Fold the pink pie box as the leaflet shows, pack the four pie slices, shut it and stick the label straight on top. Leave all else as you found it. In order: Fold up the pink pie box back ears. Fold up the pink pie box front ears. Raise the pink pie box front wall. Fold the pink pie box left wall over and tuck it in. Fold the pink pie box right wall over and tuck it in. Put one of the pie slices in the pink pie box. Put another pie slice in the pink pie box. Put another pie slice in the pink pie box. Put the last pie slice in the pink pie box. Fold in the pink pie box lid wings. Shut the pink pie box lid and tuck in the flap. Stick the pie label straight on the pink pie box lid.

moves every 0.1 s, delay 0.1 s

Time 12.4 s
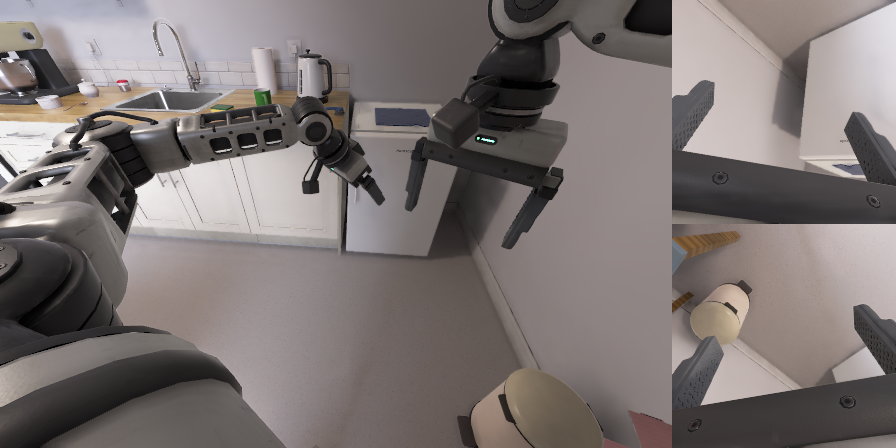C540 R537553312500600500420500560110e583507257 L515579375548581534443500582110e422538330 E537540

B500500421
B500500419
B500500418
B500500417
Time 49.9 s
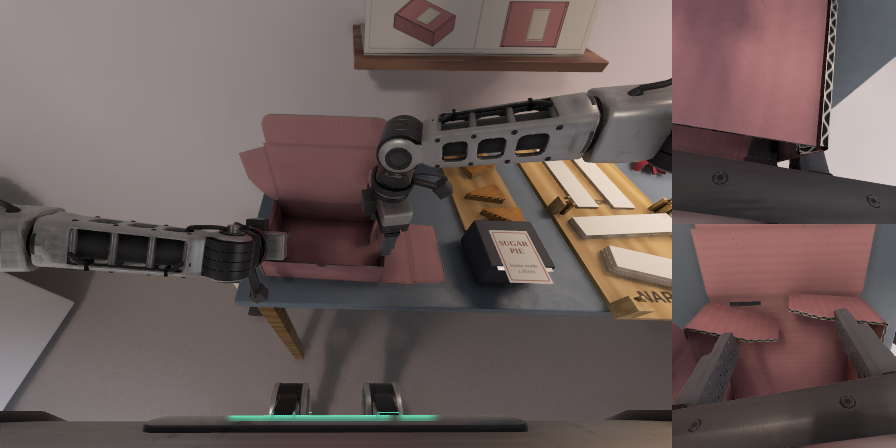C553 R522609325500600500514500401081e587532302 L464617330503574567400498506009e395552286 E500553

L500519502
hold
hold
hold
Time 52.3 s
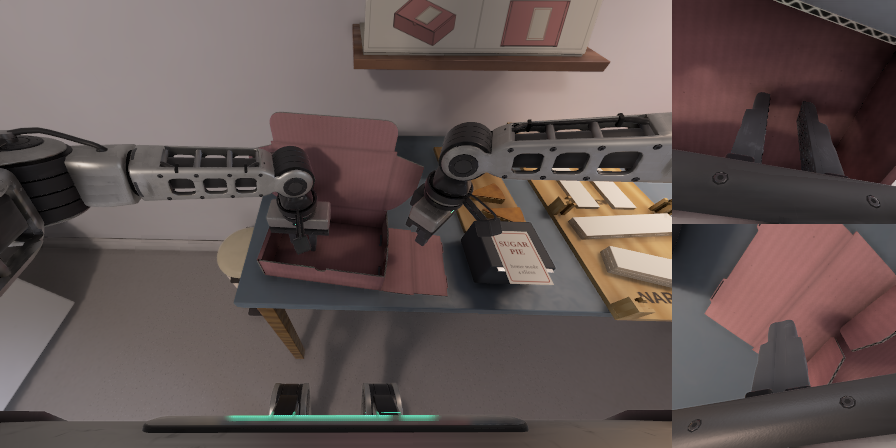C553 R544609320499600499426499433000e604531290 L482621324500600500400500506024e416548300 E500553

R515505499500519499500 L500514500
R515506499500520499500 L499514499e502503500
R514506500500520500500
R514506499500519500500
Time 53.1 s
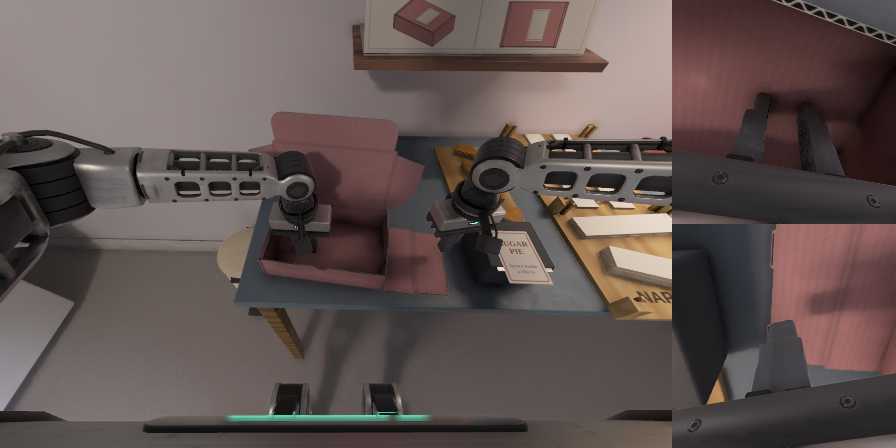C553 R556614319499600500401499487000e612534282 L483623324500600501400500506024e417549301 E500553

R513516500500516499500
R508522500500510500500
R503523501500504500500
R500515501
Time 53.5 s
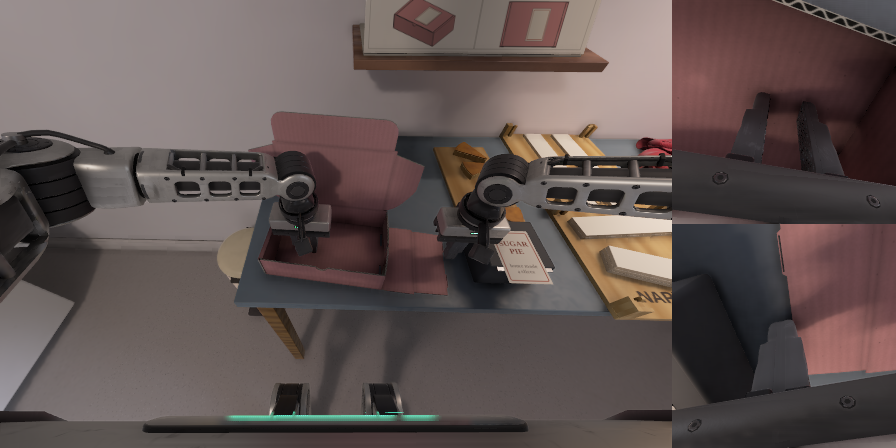C553 R561621319500600500400500506000e614536280 L483623324500600501400500506024e417549301 E500553

hold
hold
R502501495
R504500489499501500500
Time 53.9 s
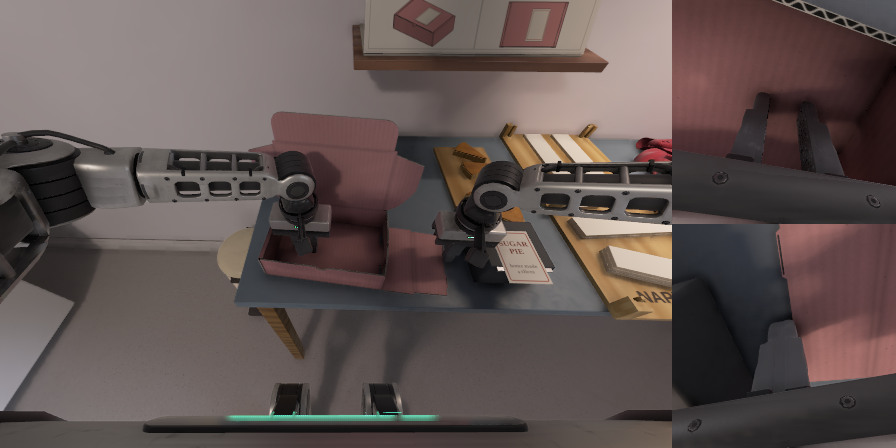C553 R561623319500600501400500507000e613537280 L483623324500600501400500506024e417549301 E500553

R503502485499504500500 L498514499
R499503486499507501500
R498503491499506501500
R499501497500502500500
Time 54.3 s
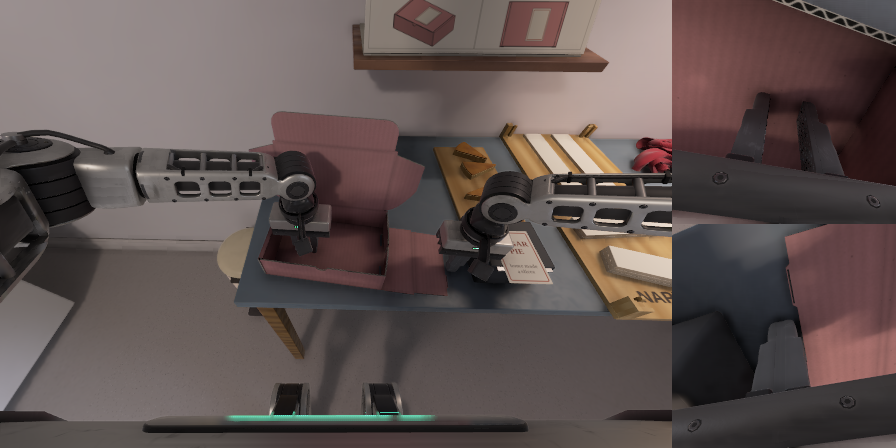C553 R561623312499600500401500513000e615537277 L483623324500600501400500507024e417549301 E500553

R500501500
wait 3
R500501502
R500502503
hold
hold
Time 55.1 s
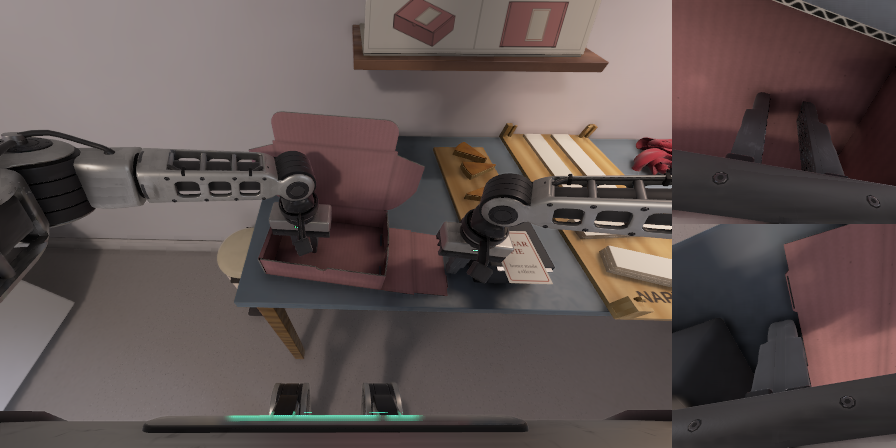C553 R561624312500600500401500514000e616538277 L483623325500600501400500507024e417549301 E500553

R497502503
R494502503500501500500
R493500503
R494498503
R494489503
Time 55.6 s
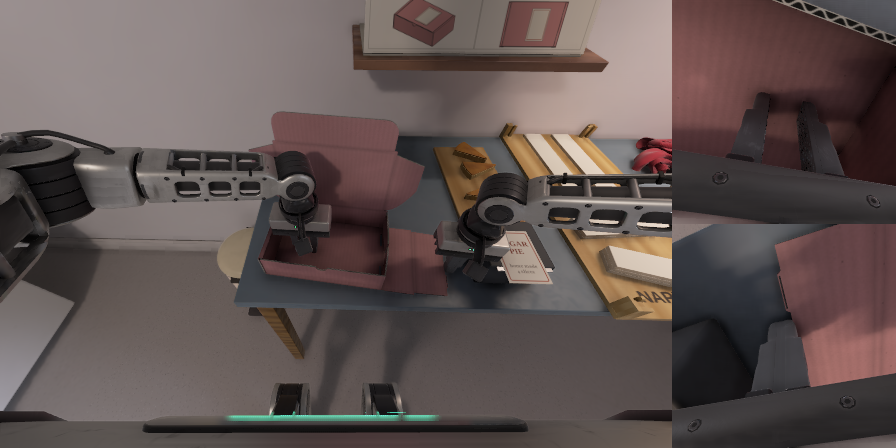C553 R560624312500600500401500515000e615538278 L483623324500600501400500507024e417549301 E500553

R491480503
R484474503 L499514499499500500500
R481475503e495490508
R494492502e500494501
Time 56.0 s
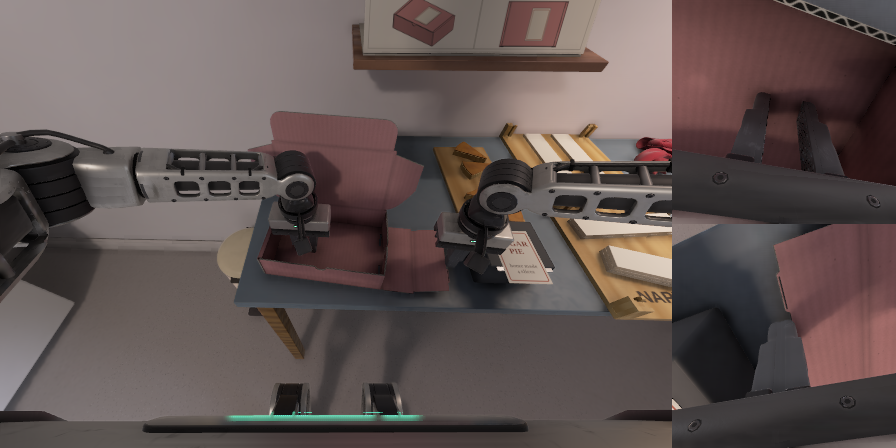C553 R558616313501600499401501516000e614535279 L482623325500600500400500507024e417549301 E500553

R512512499
R516526498
R509530499
R500520501
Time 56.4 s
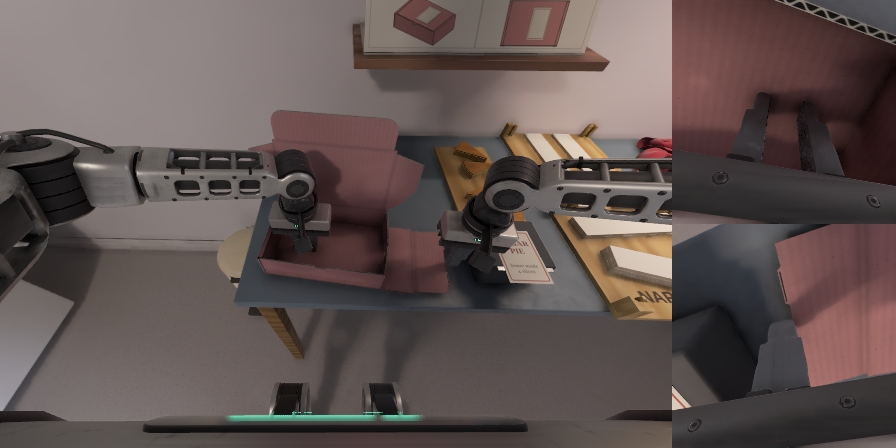C553 R560618312500600500401500515000e616535277 L483622325500600500400500507024e417549301 E500553

R493505502500500501500
R490490503502500508500
R488480503503500516500
R481474504503500520500
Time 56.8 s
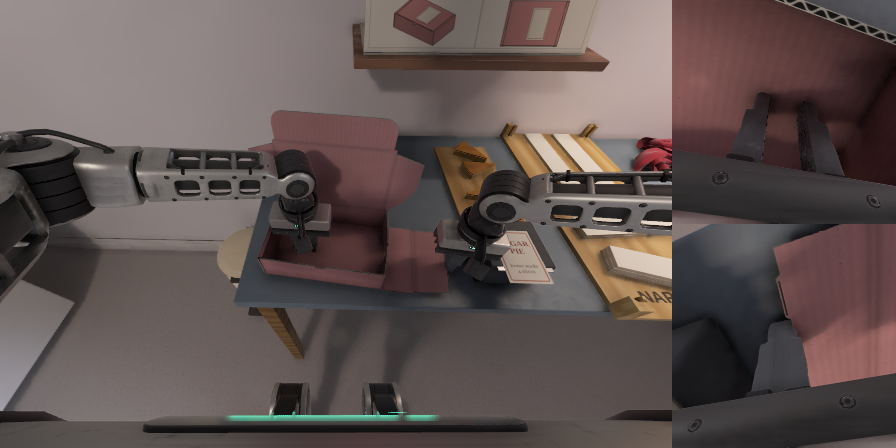C553 R559621312496600501401496515000e616537276 L483622325500600500400500507024e417549301 E500553

R475475505503499520500 L499514498
R469486506503499520500
R468499506502500518500e500504500
R480511504501500511500e497506504
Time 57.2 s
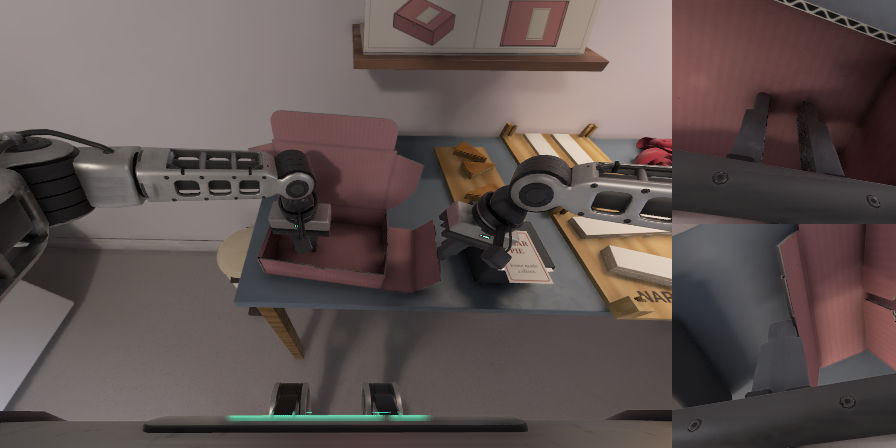C553 R549612314468595505406468514000e620536269 L482622325500600500400500507024e417549301 E500553

R494519501500500502500e496506506
R501525500499500492500
R501526500497500486500
R497517502497500484500
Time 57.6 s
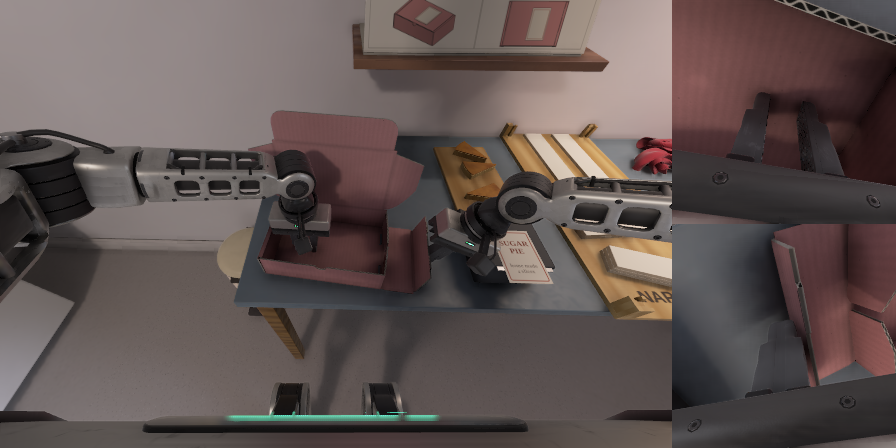C553 R545619314464593505408464514000e618538273 L482622325500600500400500507024e417549301 E500553

R494507502498500486500
R493500503499500491500
R493497502500500497500
R494493502501500503500
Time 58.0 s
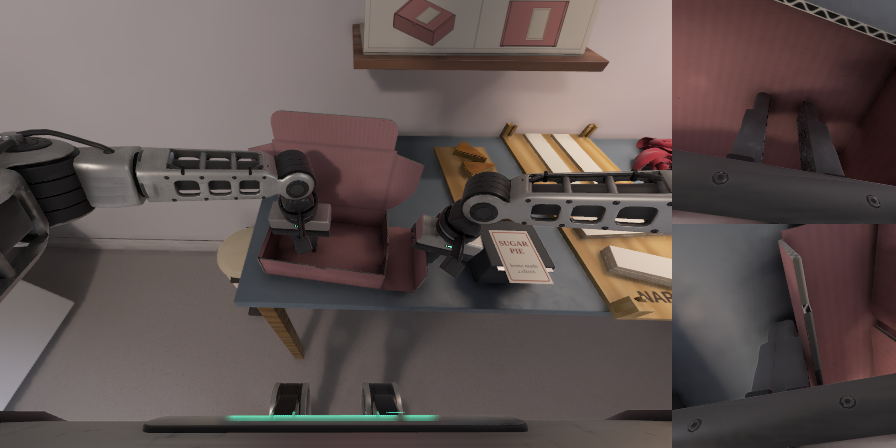C553 R544623315483598502403482515000e611539282 L482622325500600500400500507024e417549301 E500553

R494489502501500507500
R492486502501500510500
R490484503502500512500
R487483503502500513500
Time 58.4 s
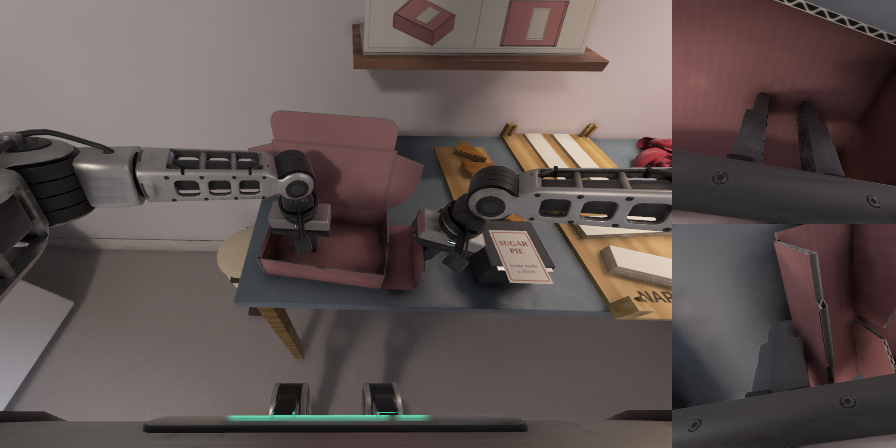C553 R542618315475597504404475515000e614538279 L482622325500600500400500507024e417549301 E500553

R485484504502500512500
R482486504501499510500
R480488504501499508500
R486493503500500505500
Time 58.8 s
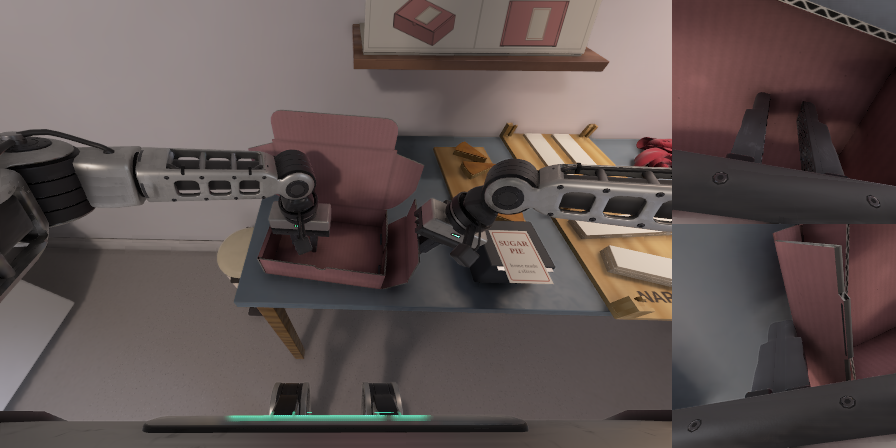C553 R536612316459591506410459513000e616538276 L482622325500600500400500507024e417549301 E500553

hold
R499500501500500501500
hold
R499498501500500500540
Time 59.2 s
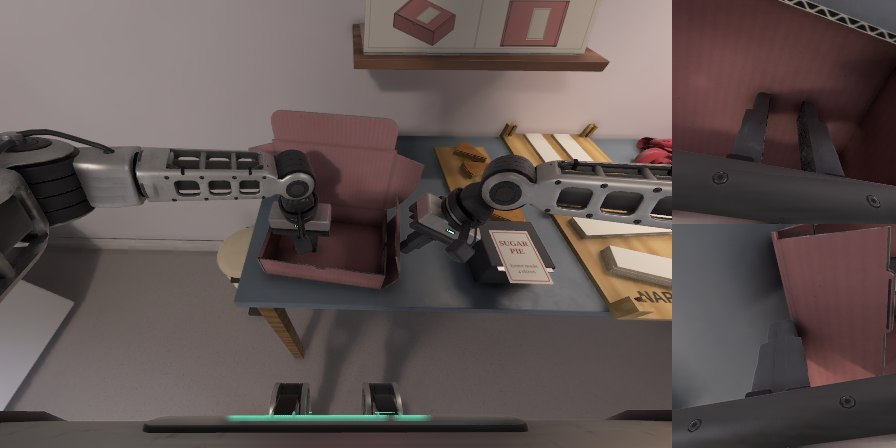C553 R533610316455589506412455513000e616538277 L483622325500600500400500507024e417549301 E500553

R497489502500501500540e500491502
R494480503500501500534e499490503
R487485504499500498500e493494511
R480496504499500496500e484498521
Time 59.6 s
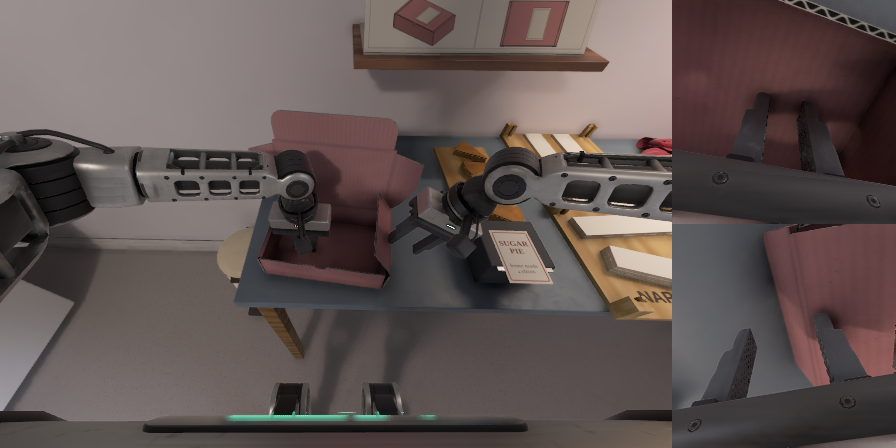C553 R532605317455589507412455514050e616536277 L483623325500600500400500507024e417549301 E500553

R479506505499500492500
R483514504498500488500
R485518504497500485500
R487519503497500483500
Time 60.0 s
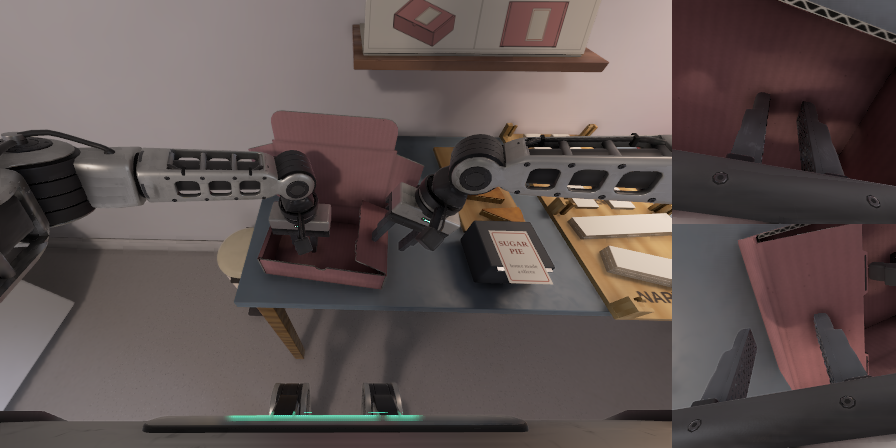C553 R524606318466594505407466514050e606536288 L482623325500600500400500507024e417549301 E500553

R492520502497500481500
R499521501497500481500
R508521500497500483500
R514520499498500486500
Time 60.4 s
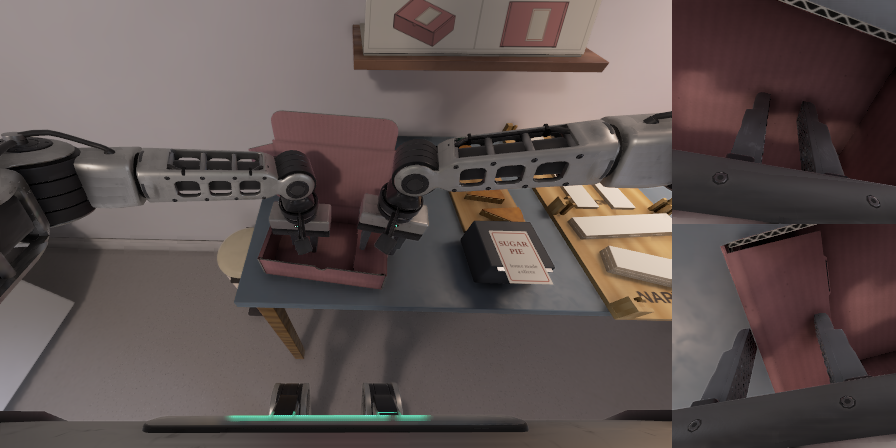C553 R520614318492600501402492515050e591537299 L483623325500600500400500507024e417549301 E500553

R511514500499500492500
R505507500499500497500
hold
hold
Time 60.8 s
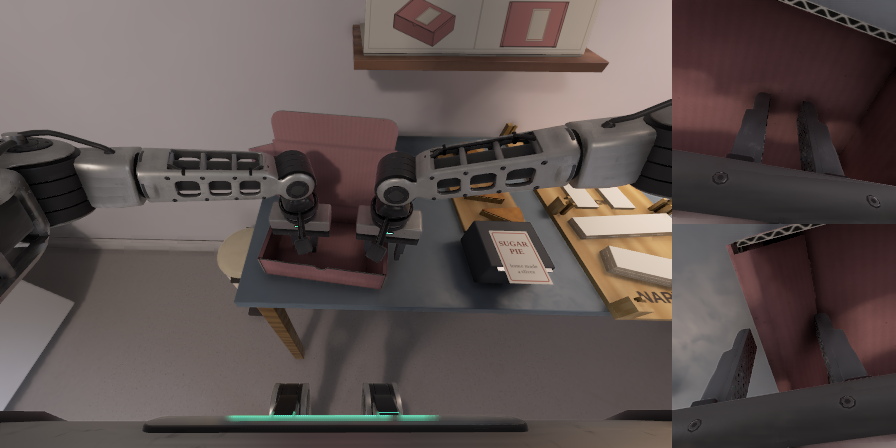C553 R524619318505600500401505515050e587538302 L483623325500600500400500507024e417549301 E500553

R501502503507500500460e501496500
R501502505516500499500
R503501507519500498500
R499502507520500499497
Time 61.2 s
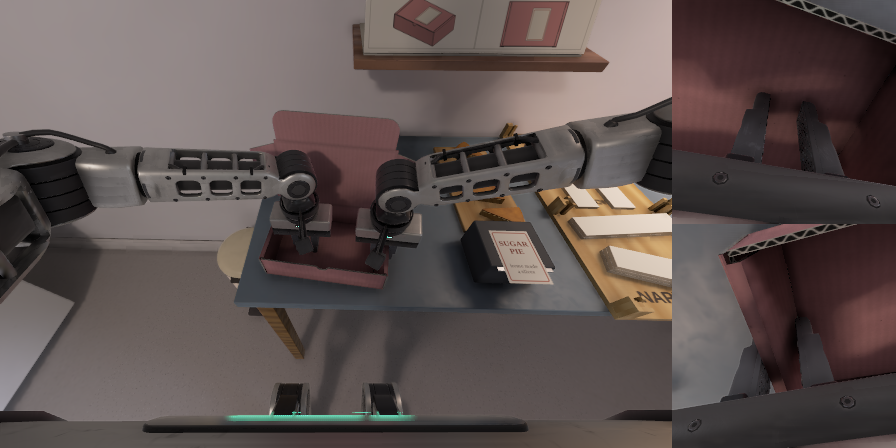C553 R525619319506599511401504516011e587537301 L483623325500600500400500507024e417549301 E500553

R499501507520500499500
R500501507521501499500
R500501507522501499500e493509502
R500500508522501499500e490510503
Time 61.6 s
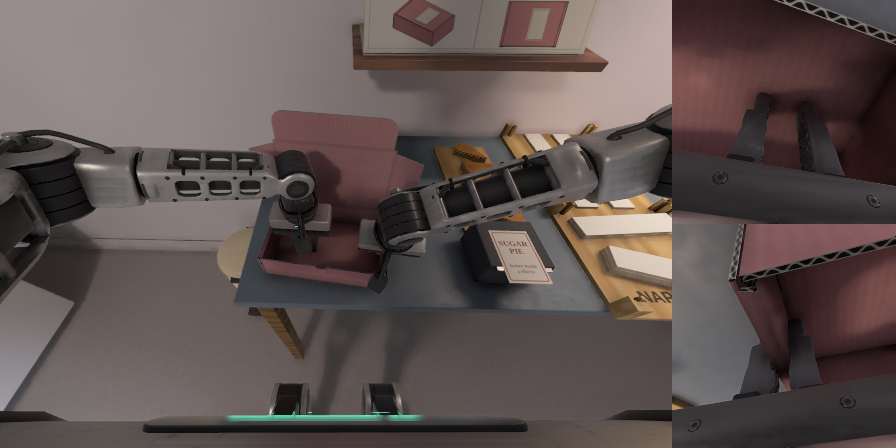C553 R525619321506593537401500515010e588538301 L483623325500600500400500507024e417549301 E500553

R500500508523501500500
R499499507521500500503
R500500506514500495497
R502502503505500490497
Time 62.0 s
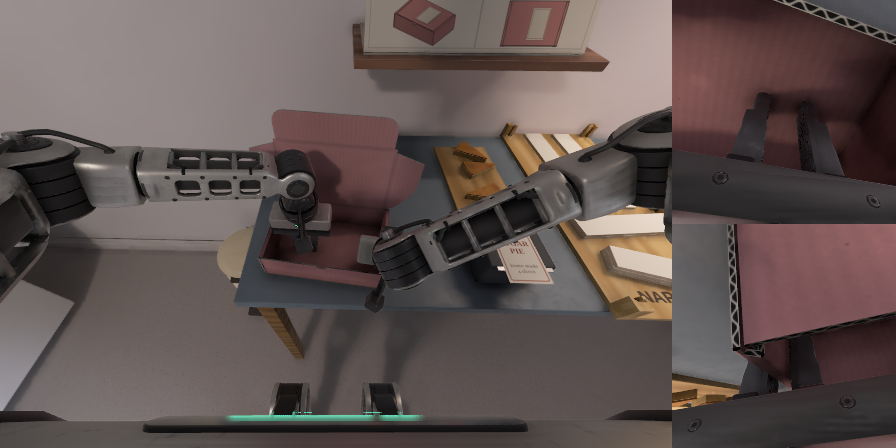C553 R525618323508578562401498515013e583542302 L483622325500600501400500507024e417549301 E500553

R501504503501500494497
R500507503502501499500
R500511503502501501500
R501515503502501500500e495508500
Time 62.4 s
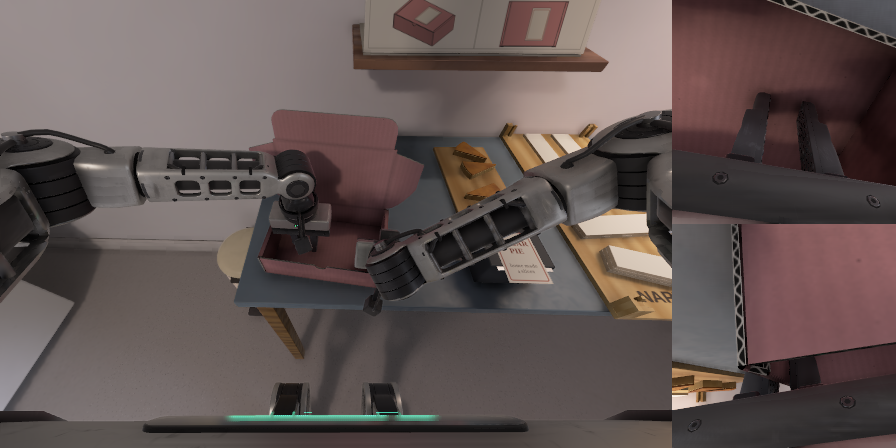C553 R525618323511575565401503514009e581544303 L482623325500600501400500507024e417549302 E500553

R501518503501501500500
R501520503501501499504
hold
R502514504502501499497
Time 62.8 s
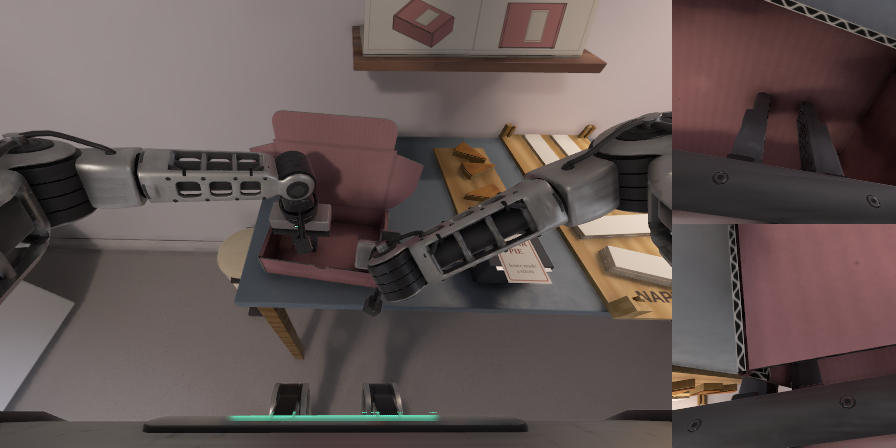C553 R525620323510576565401501515013e581544303 L483623325500600501400500507024e417549302 E500553

hold
R502512505503501498497
hold
R501512505503500499500
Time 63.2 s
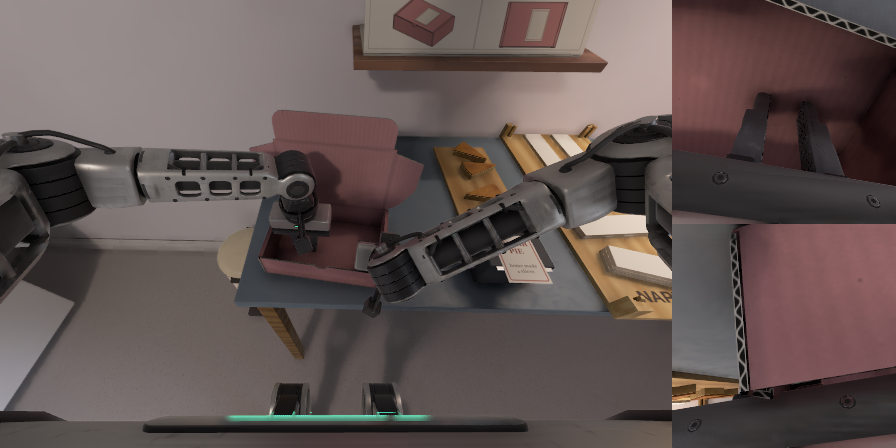C553 R525620323511576564401501515010e581545303 L483623325500600501400500507024e417549302 E500553

hold
hold
R500502502500500500500 L500502502500500500500
hold
